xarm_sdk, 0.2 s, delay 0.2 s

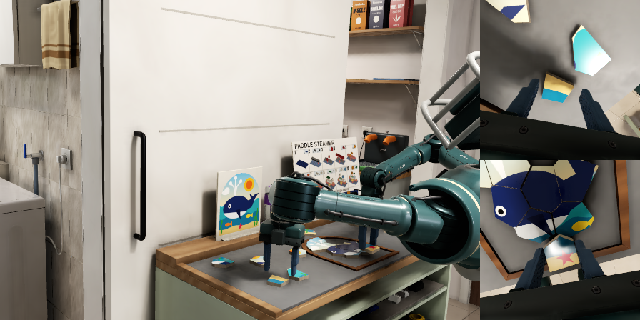R 378 -96 52, 0 0 -100, -11 -99 0, 46. L 431 263 48, 0 0 -100, -92 -40 0, 62. Base. Camera -336 1215 520, 69 -71 -15, -71 -70 4
right.set_servo_cartesian([377.9, -95.9, 52.4, -179.9, 0.1, -6.3])
right.set_gripper_position(356)
left.set_servo_cartesian([431.3, 263.5, 48.1, -179.8, 0.2, -66.7])
left.set_gripper_position(483)
base.move(0.0, 0.0, 0.0)

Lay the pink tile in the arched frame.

right.set_servo_cartesian([373.4, -87.9, 49.0, -179.7, 0.1, -9.6])
right.set_gripper_position(321)
left.set_servo_cartesian([431.3, 263.4, 48.2, -179.8, 0.3, -66.7])
base.move(0.0, -0.2, 0.0)
